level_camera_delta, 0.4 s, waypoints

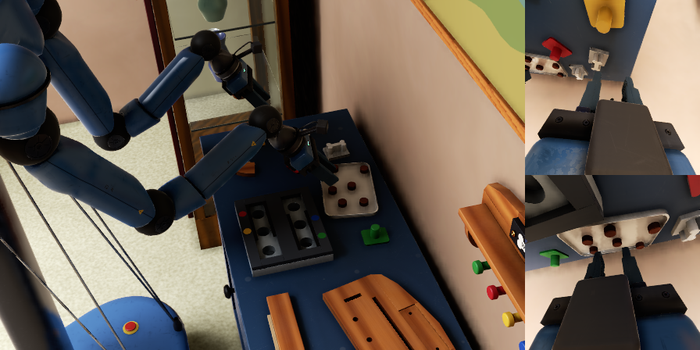R 70 1132 1298, 63 78 5, -8 0 100, 32. L -84 1091 1551, 57 82 2, -3 0 100, 37. Base. Camera 1198, -5 65 76, 100 8 0

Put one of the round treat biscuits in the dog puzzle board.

R506536501500501500500 L500500500 B500500500
